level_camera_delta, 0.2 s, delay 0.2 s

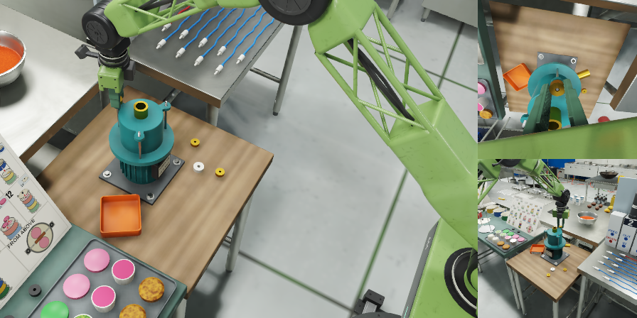R -178 957 901, 1 100 0, 8 0 100, 23. Base. Camera 1190, 10 78 62, 99 -12 0

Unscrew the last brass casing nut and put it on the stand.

R500500500500494500477 B500500500
